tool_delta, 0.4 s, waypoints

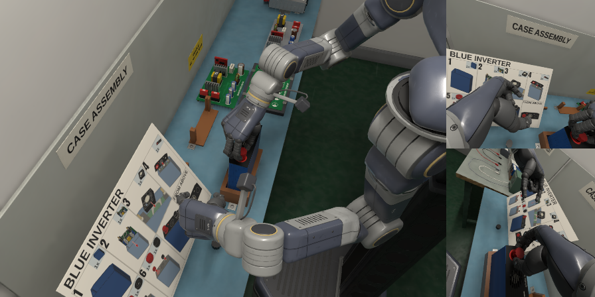R 63 747 577, 0 100 -1, -72 -1 -70, 19, tips 15 31 124, 24 65 125, 7 65 125, -10 43 56, -22 41 51. L -34 699 416, 2 65 76, 100 0 -3, 32, tips 15 -14 124, 15 -79 126, 6 -44 74, -10 -40 66, -22 -39 60. Base. Camera 950, 2 79 62, 100 -2 0

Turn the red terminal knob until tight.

R501501501501500596485t502511497i499494499m499493498r500500500l501499500 L500500500500500500501t500500500i500500500m500501499r500500500l500500500 B500500500
